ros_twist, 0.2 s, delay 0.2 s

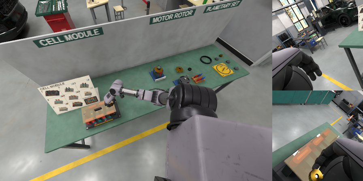R 453 -380 952, -1 0 -100, 71 70 -1, 20, tips 14 29 124, 22 64 125, 5 65 124, -12 41 59, -27 39 53. L 229 276 1057, 30 -14 -94, -95 -10 -29, 42, tips 15 -18 124, 23 -75 125, 5 -75 125, -13 -76 122, -34 -76 109. Base. Camera 173 -67 1787, 10 -51 -86, -98 -19 0

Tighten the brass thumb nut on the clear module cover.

right_twist: {linear: {x: 0.000, y: 0.000, z: -0.004}, angular: {x: 0.00, y: -0.02, z: -2.06}}
right_gripper: {position: 0.006}
right_thumb: {thumb_x: -0.005, thumb_y: -0.019, thumb_z: 0.010}
right_index: {index_x: 0.000, index_y: 0.014, index_z: 0.002}
right_middle: {middle_x: 0.000, middle_y: 0.010, middle_z: 0.002}
right_ring: {ring_x: -0.001, ring_y: 0.004, ring_z: -0.008}
right_little: {little_x: -0.001, little_y: 0.005, little_z: -0.005}
left_twist: {linear: {x: 0.000, y: 0.000, z: 0.000}, angular: {x: 0.00, y: 0.00, z: 0.00}}
left_gripper: {position: 0.042}
left_thumb: {thumb_x: 0.000, thumb_y: 0.000, thumb_z: 0.000}
left_index: {index_x: 0.000, index_y: 0.000, index_z: 0.000}
left_middle: {middle_x: 0.000, middle_y: 0.000, middle_z: 0.000}
left_ring: {ring_x: 0.000, ring_y: 0.000, ring_z: 0.000}
left_little: {little_x: 0.000, little_y: 0.000, little_z: 0.000}
cmd_vel: {linear: {x: 0.000, y: 0.000}, angular: {z: 0.00}}
